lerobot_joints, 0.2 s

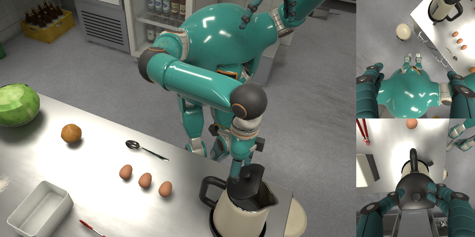R joints 131 60 -90 60 -66 98 74, 608 -242 1117, 5 8 -100, -70 71 2, 44, tips 0 -31 146, 12 30 147, -12 30 147. L joints 166 37 -78 68 -38 115 -9, 302 -33 1331, 0 0 -100, 0 -100 0, 126, tips 0 75 145, 12 -74 147, -12 -74 147. Torso joints 425. Camera 931 -532 1745, -63 24 -74, 34 94 1
{"right_j1.pos": 130.8, "right_j2.pos": 60.1, "right_j3.pos": -89.9, "right_j4.pos": 59.9, "right_j5.pos": -66.2, "right_j6.pos": 97.8, "right_j7.pos": 74.4, "right_grip.pos": 35, "right_thumb_x.pos": 0.0, "right_thumb_y.pos": -31.4, "right_thumb_z.pos": 145.6, "right_index_x.pos": 11.5, "right_index_y.pos": 30.3, "right_index_z.pos": 146.9, "right_middle_x.pos": -11.5, "right_middle_y.pos": 29.8, "right_middle_z.pos": 146.8, "left_j1.pos": 165.6, "left_j2.pos": 37.3, "left_j3.pos": -78.4, "left_j4.pos": 67.7, "left_j5.pos": -37.8, "left_j6.pos": 115.0, "left_j7.pos": -9.2, "left_grip.pos": 100, "left_thumb_x.pos": 0.0, "left_thumb_y.pos": 75.1, "left_thumb_z.pos": 145.4, "left_index_x.pos": 11.5, "left_index_y.pos": -74.1, "left_index_z.pos": 146.5, "left_middle_x.pos": -11.5, "left_middle_y.pos": -74.1, "left_middle_z.pos": 146.5, "t1.pos": 424.6}

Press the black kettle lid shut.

{"right_j1.pos": 129.1, "right_j2.pos": 53.4, "right_j3.pos": -90.6, "right_j4.pos": 52.3, "right_j5.pos": -67.1, "right_j6.pos": 97.6, "right_j7.pos": 72.7, "right_grip.pos": 35, "right_thumb_x.pos": 0.0, "right_thumb_y.pos": -31.3, "right_thumb_z.pos": 145.7, "right_index_x.pos": 11.5, "right_index_y.pos": 30.9, "right_index_z.pos": 146.8, "right_middle_x.pos": -11.5, "right_middle_y.pos": 29.5, "right_middle_z.pos": 146.1, "left_j1.pos": 165.6, "left_j2.pos": 37.3, "left_j3.pos": -78.4, "left_j4.pos": 67.7, "left_j5.pos": -37.8, "left_j6.pos": 115.0, "left_j7.pos": -9.2, "left_grip.pos": 100, "left_thumb_x.pos": 0.0, "left_thumb_y.pos": 75.1, "left_thumb_z.pos": 145.4, "left_index_x.pos": 11.5, "left_index_y.pos": -74.1, "left_index_z.pos": 146.5, "left_middle_x.pos": -11.5, "left_middle_y.pos": -74.1, "left_middle_z.pos": 146.5, "t1.pos": 424.5}
